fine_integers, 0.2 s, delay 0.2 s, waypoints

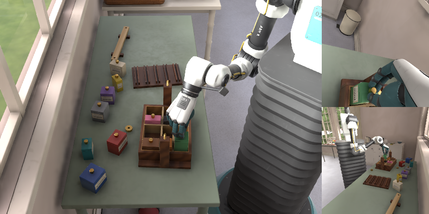R 382 -247 131, 2 -3 -100, 99 16 1, 7, tips 15 36 125, 23 59 125, 6 57 126, -10 42 57, -22 41 52. Base. Camera 1028 226 1030, -54 -47 -70, -66 75 0
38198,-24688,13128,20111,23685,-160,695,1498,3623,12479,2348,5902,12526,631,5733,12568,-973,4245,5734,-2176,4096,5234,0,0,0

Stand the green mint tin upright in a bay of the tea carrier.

38349,-24556,12528,20175,23648,86,0,1451,4337,12277,2274,5591,12384,604,5262,12393,-985,4176,5800,-2135,4038,5251,22,14,9
